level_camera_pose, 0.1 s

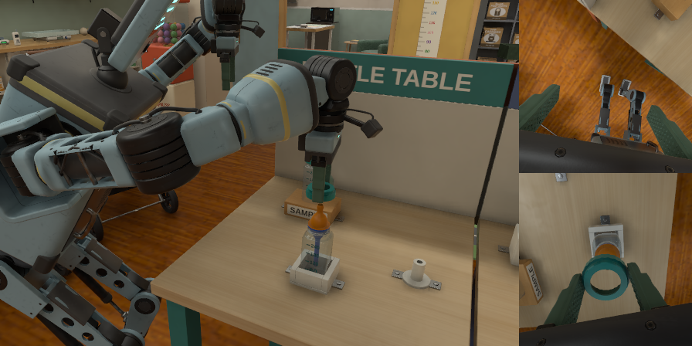R 120 334 689, 1 100 0, -32 0 -95, 54. L -83 221 1134, 0 100 0, -5 0 -100, 110. Base. Camera 540, 0 40 92, 100 -1 0
R530584422501600500468500405054 L479555534500600500495500400110 B500500500

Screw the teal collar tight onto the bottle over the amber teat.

R530585422501600500468500405051
